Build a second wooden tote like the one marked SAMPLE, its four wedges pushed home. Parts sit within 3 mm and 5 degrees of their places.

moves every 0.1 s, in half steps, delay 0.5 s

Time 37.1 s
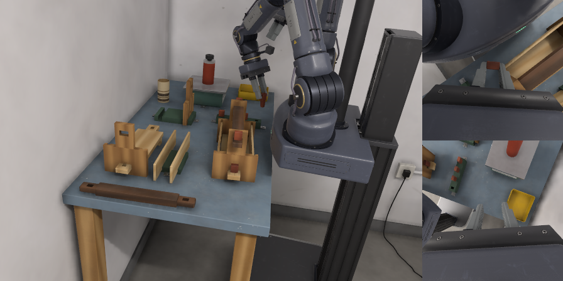C527 R571580667458590488473500596036e610497603 L555614567535589471427507432023e559508529

L440476415502466498500
L437480420500466500500
L433484420500466500500
L429486421502466500500
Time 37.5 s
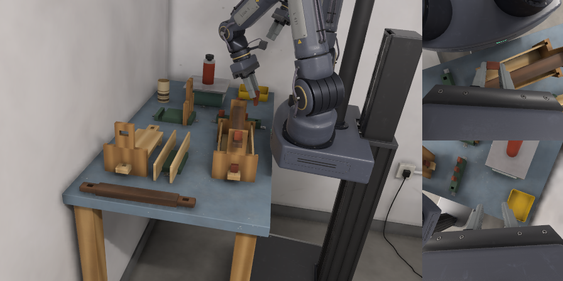C527 R571580667458590488473500596036e610497603 L545605546543589484451509413023e557502510

L426488426502466500500
L424492428502464502500
L425496432502466502500
L421500433502464502500
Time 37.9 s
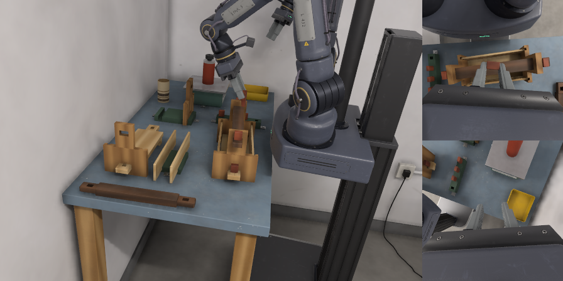C527 R571580667458590488473500596036e610497603 L533601531546588496473511404023e556500496

L421504441500464500500
L417510443500464500500
L422514451502466502500e442532506
L425516454503466504500
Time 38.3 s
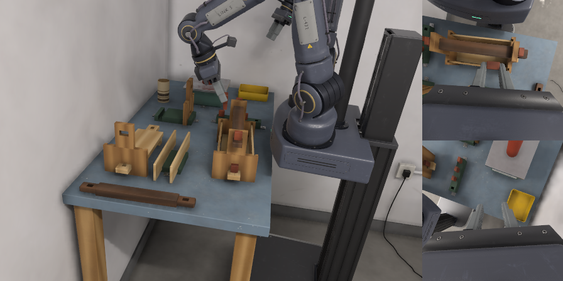C527 R571580667458590488473500596036e610497603 L518598514546588510498512401023e551501490

L426518460503464504500
L427522466502464502500
L428524470502466502500
L427528476500466502500
